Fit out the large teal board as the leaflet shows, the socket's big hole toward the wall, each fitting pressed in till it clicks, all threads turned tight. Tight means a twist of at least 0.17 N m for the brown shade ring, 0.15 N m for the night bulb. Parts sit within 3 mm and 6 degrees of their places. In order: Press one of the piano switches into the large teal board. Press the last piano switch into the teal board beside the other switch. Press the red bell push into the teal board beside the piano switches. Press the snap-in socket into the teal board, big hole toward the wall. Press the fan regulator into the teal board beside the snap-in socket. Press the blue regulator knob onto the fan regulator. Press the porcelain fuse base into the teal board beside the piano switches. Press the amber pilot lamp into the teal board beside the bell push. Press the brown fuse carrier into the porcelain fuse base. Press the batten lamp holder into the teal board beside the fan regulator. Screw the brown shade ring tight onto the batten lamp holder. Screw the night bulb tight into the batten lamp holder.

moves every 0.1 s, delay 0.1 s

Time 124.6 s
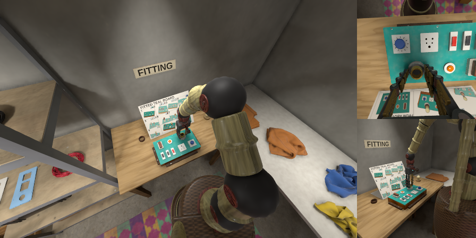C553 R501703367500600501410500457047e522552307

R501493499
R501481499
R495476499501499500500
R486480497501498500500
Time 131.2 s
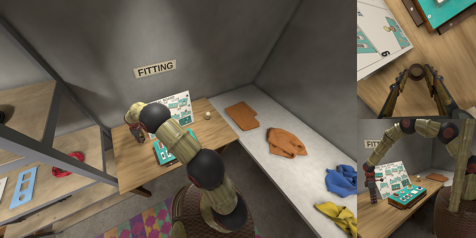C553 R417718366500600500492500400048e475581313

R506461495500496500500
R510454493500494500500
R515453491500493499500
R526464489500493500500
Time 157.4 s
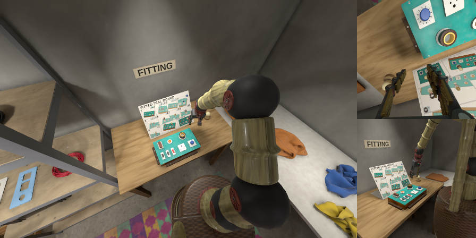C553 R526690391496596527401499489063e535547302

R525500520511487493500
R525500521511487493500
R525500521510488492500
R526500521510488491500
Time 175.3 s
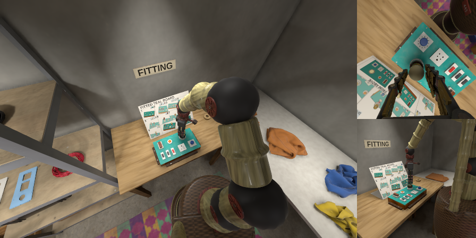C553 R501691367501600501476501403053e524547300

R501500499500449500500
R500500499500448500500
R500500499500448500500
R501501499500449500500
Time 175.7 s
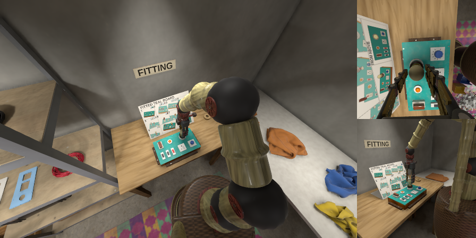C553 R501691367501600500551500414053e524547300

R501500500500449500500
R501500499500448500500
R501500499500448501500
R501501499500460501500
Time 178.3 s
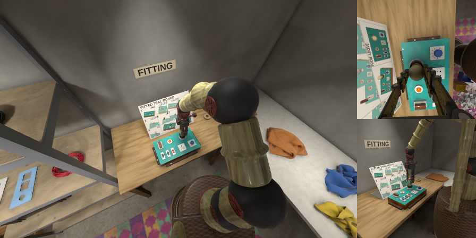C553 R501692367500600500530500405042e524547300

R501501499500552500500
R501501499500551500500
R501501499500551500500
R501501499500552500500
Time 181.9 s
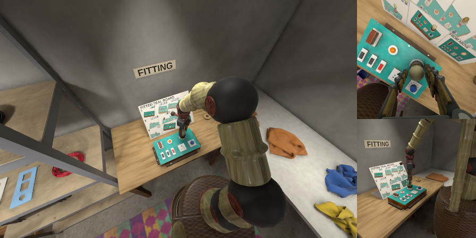C553 R500692367500600500536500593053e524548301

R501501499500447500500
R501501499500447500500
R501500499500447500500
R501500499500447500500
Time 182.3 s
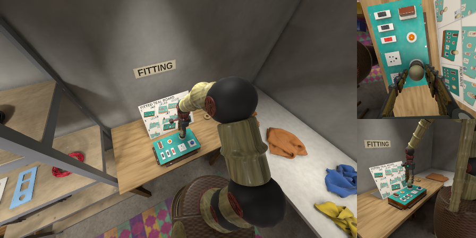C553 R501692367501600500459500591053e524548301

R501500499500447500500
R501501499500447500500
R501501500500447500500
R501501499500447500500
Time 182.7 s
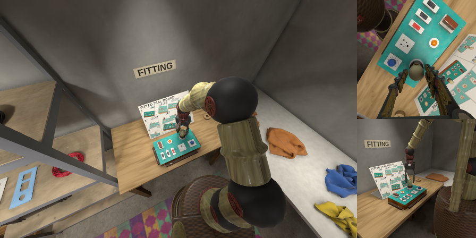C553 R501692367501600500406501534053e524547301

R501500499500447500500
R501500499500447500500
R501500500500447500500
R501500499500447500500
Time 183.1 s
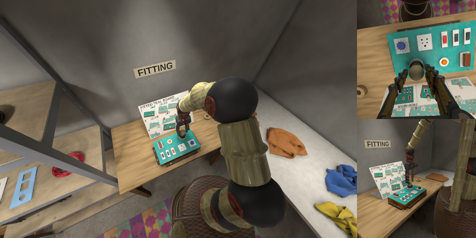C553 R501692367501600501410501457053e524547301

R501500499500447500500
R501501499500447500500
R501501499500447500500
R501501499500447500500
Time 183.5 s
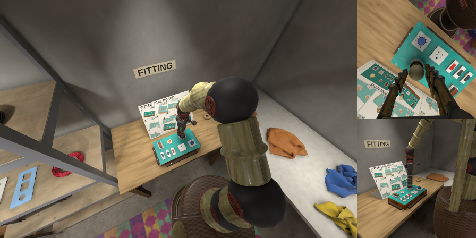C553 R501692367501600501468501405053e524547301

R501500499500447500500
R501500499500447500500
R501500499500447500500
R500501499500447500500
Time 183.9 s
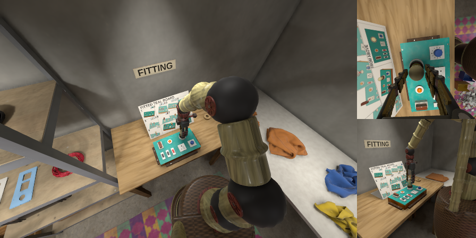C553 R501692367501600501545500411053e524547301

R500501499500447500500
R501500499500447500500
R501500499500450500500
R501500499500469500500
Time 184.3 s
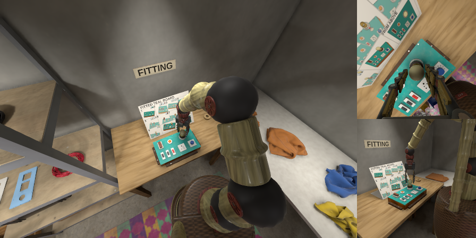C553 R501692367501600501595500470053e524547301

R501501499500489500500
hold
hold
R501500499500501501487
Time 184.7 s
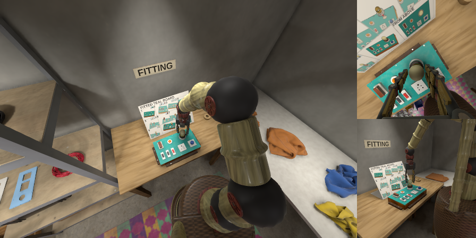C553 R501692367501600500599499488053e524547301

hold
R501500499500500500500
hold
hold
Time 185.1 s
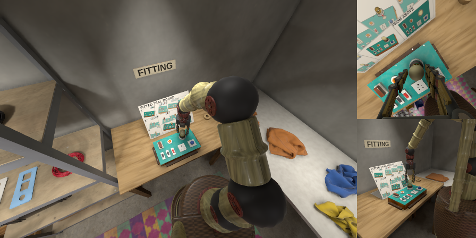C553 R501692367500600500599500488051e524547301

hold
R501501500500500500493
hold
R501501499500504500500
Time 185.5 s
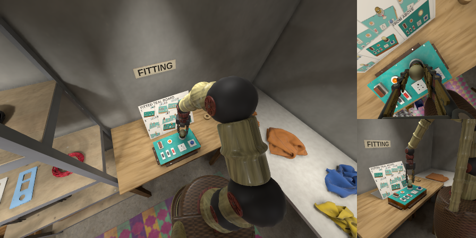C553 R501692367501600500599499487043e524547301

R501501499501523500500
R501501499501543500500
R501501500500552500500
R501501500500554500500
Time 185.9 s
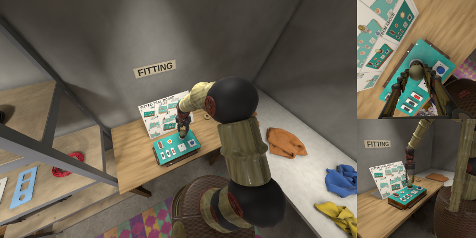C553 R501692367501600501585500447042e524547301

R501501499501555500500
R501501499501555500500
R501501499500555500500
R501501499500555501500
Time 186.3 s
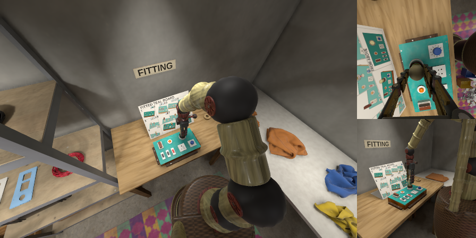C553 R501692367501600500519500402042e523547301

R501501499501555501500
R501501499501555500500
R501501499500555500500
R501501499500554500500
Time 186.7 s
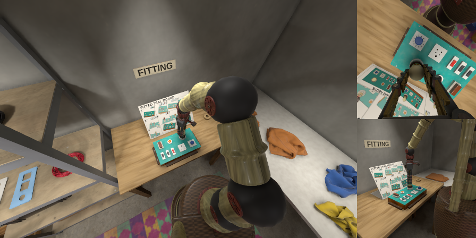C553 R501692367501600500441501419042e524547301

R501501499501554500500
R501501499501555500500
R501501499500555500500
R501501499500555500500
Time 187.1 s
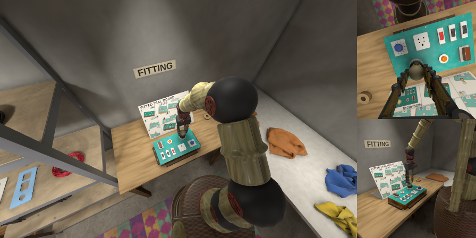C553 R501692367500600500401500488042e524548301

R501501499500555500500
R501501499500555500500
R500501499500555500500
R500501499500554500500
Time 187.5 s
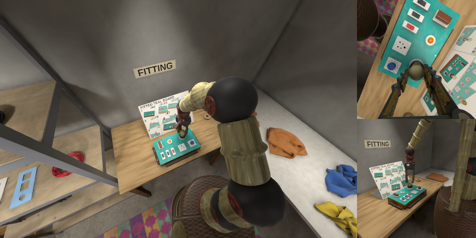C553 R501693367500600500423500564042e524548301

R500501499500554500500
R500501499500555500500e500502499
R500501499500555500500
R501501499500552500500
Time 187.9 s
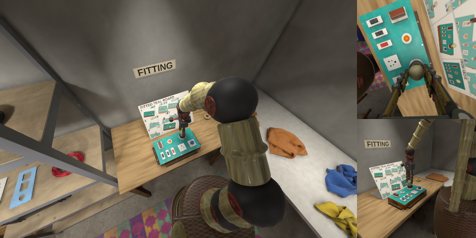C553 R501692367500600500494500600042e524547301

R501501499500540500500
R500501499500527500500
R500501499500520500500
R501501500500519500500
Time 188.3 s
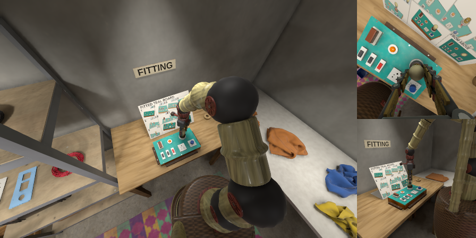C553 R501692367500600501546499589042e524547301

R501501500500519500500
R501501499500518500500
R500501499500511500500
hold
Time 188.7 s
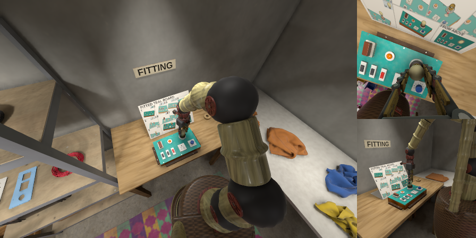C553 R501692367500600500567499574042e524547301

hold
R501501500500501500526
hold
hold
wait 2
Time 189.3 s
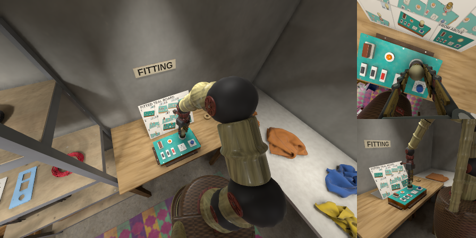C553 R501692367501600500568499573043e524547301

R501500499
hold
hold
R501499499
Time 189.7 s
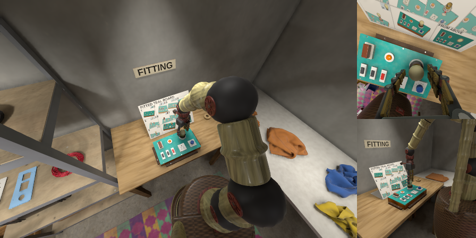C553 R501692367501600500568499573069e524547301

R501490499
R500479498500499501500
R501472498503496501500
R501470498507493502500
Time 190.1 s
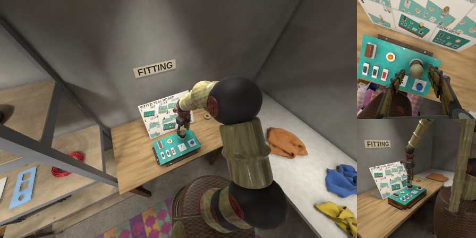C553 R501688367500600500568500573068e525545298

R502474497510490503500
R502479496511489503500
R503483495512488503500
R503483494513488502500
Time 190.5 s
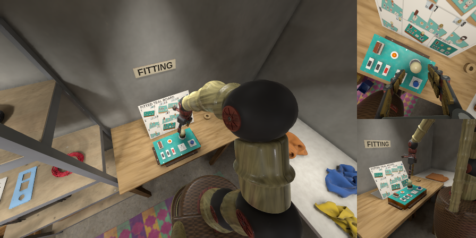C553 R501676366495599514558492581068e529539285

R503484493513488501500
R503485492513488500500
R504485491514488500500
R504485489514489500500
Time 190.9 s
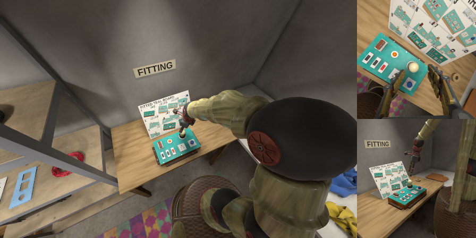C553 R502669364489594531542476587068e534535270

R505485488512491500500
R504486489510492499500
R503492493506495499500
R501498497
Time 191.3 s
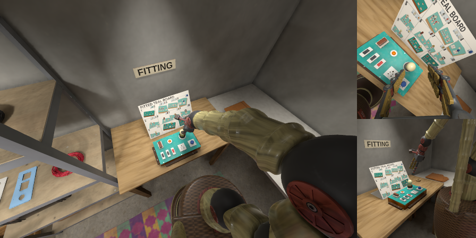C553 R503662360484587546529459587068e540534255

hold
hold
hold
hold
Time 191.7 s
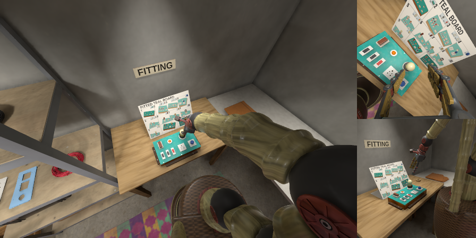C553 R503662359483586548528458586068e540534253

hold
hold
hold
hold
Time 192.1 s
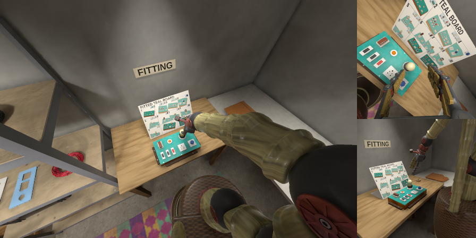C553 R503662359483586547528458586068e540534253

hold
hold
hold
hold
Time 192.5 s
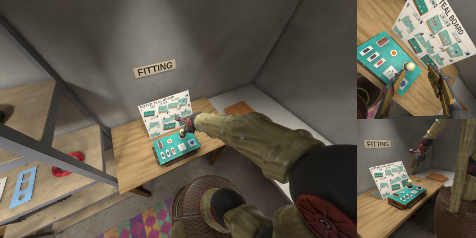C553 R503662359483586547528458586068e540534253

done
